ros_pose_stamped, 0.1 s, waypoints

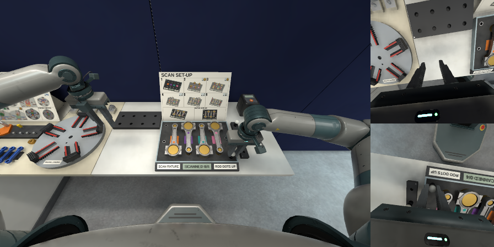R 410 -235 39, 0 0 -100, 0 100 0, 23. L 504 373 153, 0 0 -100, 0 -100 0, 46. Base. Head 0 50. Camera 132 1 602, 64 0 -77, 0 -100 0
right_pose: {position: {x: 0.4097, y: -0.2353, z: 0.0394}, orientation: {x: 0.001, y: -1.000, z: 0.001, w: 0.001}}
right_gripper: {position: 0.0230}
left_pose: {position: {x: 0.5043, y: 0.3730, z: 0.1530}, orientation: {x: -1.000, y: 0.000, z: 0.000, w: 0.000}}
left_gripper: {position: 0.0462}
base: {forward: 0.0000, left: 0.0000, turn_left: 0.000}
head: {pan: 0.001, tilt: 0.871}

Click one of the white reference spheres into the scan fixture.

right_pose: {position: {x: 0.4097, y: -0.2355, z: 0.0397}, orientation: {x: 0.005, y: -1.000, z: 0.002, w: 0.002}}
right_gripper: {position: 0.0380}
left_pose: {position: {x: 0.5040, y: 0.3723, z: 0.1537}, orientation: {x: -1.000, y: 0.002, z: -0.002, w: 0.000}}
base: {forward: -0.0003, left: -0.0002, turn_left: 0.000}
head: {pan: -0.001, tilt: 0.872}
